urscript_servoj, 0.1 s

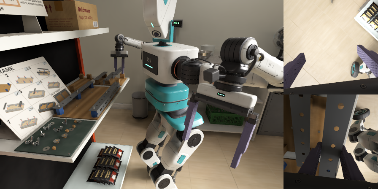R joints 95 123 -72 130 -66 99 -49, 215 -434 76, 13 21 -97, -87 50 0, 42. L joints 88 129 -61 124 102 -98 19, 208 544 121, 25 9 -96, 36 -93 0, 128. Torso joints 316. Base. Camera 500 806 435, -33 -86 -40, -93 36 -1
servoj([1.6516, 2.1402, -1.2600, 2.2642, -1.1600, 1.7239, -0.8514]) # right
rq_move(171) # right
servoj([1.5391, 2.2451, -1.0568, 2.1557, 1.7851, -1.7091, 0.3234]) # left
rq_move(0) # left
set_torso([0.316])
set_base([0.000, 0.000, 0.0000])

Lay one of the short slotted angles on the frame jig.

servoj([1.6379, 2.1139, -1.2219, 2.2788, -1.1515, 1.7129, -0.7301]) # right
rq_move(191) # right
servoj([1.5392, 2.2452, -1.0582, 2.1549, 1.7846, -1.7083, 0.3225]) # left
set_base([0.000, 0.000, -0.0003])
